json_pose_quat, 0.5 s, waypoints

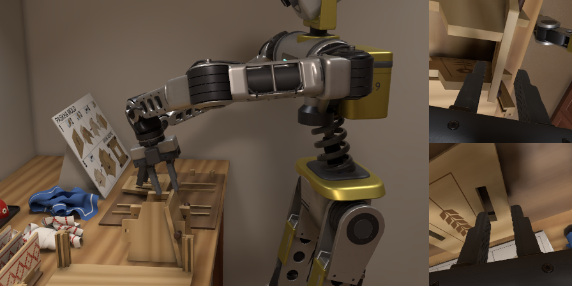R 463 -356 811, 23 -17 -96, 48 87 -4, 25. L 418 13 918, -26 7 -96, -93 24 27, 34. Base. Camera 524 1278 1388, -17 -95 -27, -98 17 0
{"right": {"position": [0.463, -0.356, 0.811], "rotation": [0.133, 0.245, 0.959, -0.054], "gripper": 0.025}, "left": {"position": [0.418, 0.013, 0.918], "rotation": [0.081, 0.608, -0.783, -0.107], "gripper": 0.034}, "base": [0.000, 0.000, 0.000]}

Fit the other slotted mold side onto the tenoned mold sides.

{"right": {"position": [0.464, -0.355, 0.774], "rotation": [0.134, 0.245, 0.959, -0.059]}}
